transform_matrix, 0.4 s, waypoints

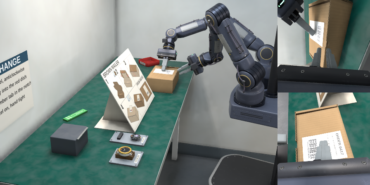R 578 100 95, -9 65 -75, 99 14 0, 0. L 468 108 101, 83 21 -52, -50 -12 -86, 13. Base. Camera -223 1899 766, 44 -81 -39, -88 -48 0
right matrix: -0.104 0.991 -0.088 0.578 0.743 0.136 0.655 0.100 0.661 0.003 -0.751 0.095; gripper: 0.000
left matrix: 0.238 -0.501 0.832 0.468 -0.971 -0.120 0.206 0.108 -0.003 -0.857 -0.515 0.101; gripper: 0.013
base: 0.000 0.000 0.000

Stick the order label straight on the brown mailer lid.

right matrix: -0.103 0.990 -0.091 0.546 0.747 0.138 0.651 0.092 0.657 -0.001 -0.754 0.101
left matrix: 0.237 -0.311 0.920 0.464 -0.971 -0.078 0.224 0.134 0.003 -0.947 -0.321 0.062
